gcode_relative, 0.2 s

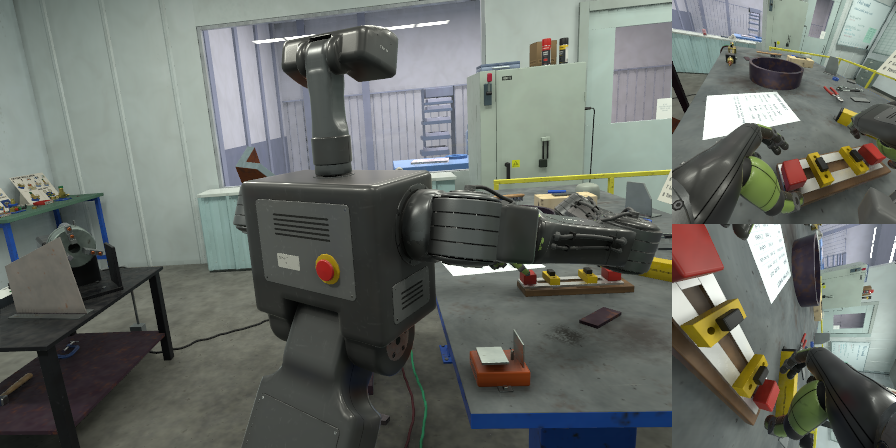R 722 -279 972, 36 -55 -76, 83 56 -2, 62, tips 15 8 124, 24 86 125, 6 86 125, -10 40 66, -22 39 59. L 606 -111 969, 39 -59 -70, -83 -56 1, 63, tips 15 -8 124, 24 -85 126, 6 -86 125, -10 -40 66, -22 -39 60. Base. Camera -545 -491 1382, 74 64 -22, 64 -77 -9

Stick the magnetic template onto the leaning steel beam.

T1 G91 G1 X4.6 Y-7.2 Z-15.0 A0.0 B0.0 C0.0 S62.8
T2 G91 G1 X5.5 Y-8.1 Z-14.5 A0.1 B0.1 C-0.3 S62.6
